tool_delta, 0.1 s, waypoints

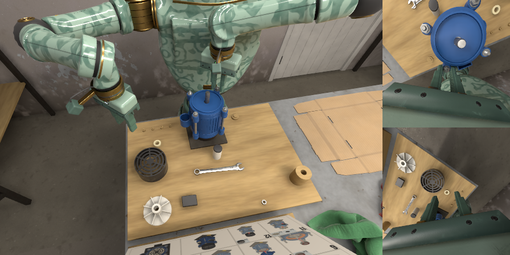R -191 449 343, 1 100 0, -83 0 55, 40. L 79 468 507, 0 100 -1, -89 1 46, 18. Base. Camera 1483, -2 81 59, 100 2 0

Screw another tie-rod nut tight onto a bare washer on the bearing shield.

R499500501500500500500 L500501501500500500499 B500500500
